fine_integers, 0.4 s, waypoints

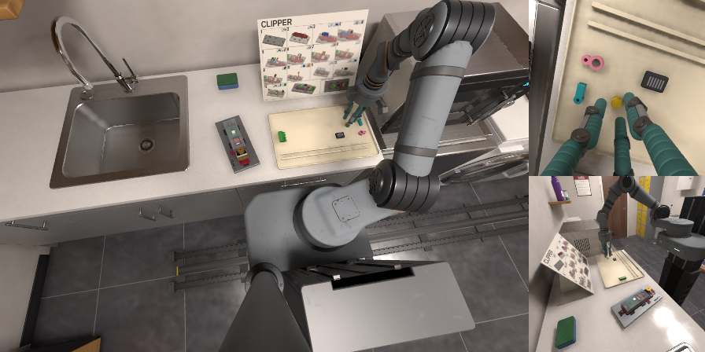R 469 -270 41, 0 0 -100, -87 50 0, 30. Base. Camera -5 160 767, 36 -5 -93, -15 -99 0
46852,-27028,4112,15743,-27186,-9,3023,0,0,0

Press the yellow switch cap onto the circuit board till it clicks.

46878,-26998,3142,15743,-27197,45,3026,1,-6,0
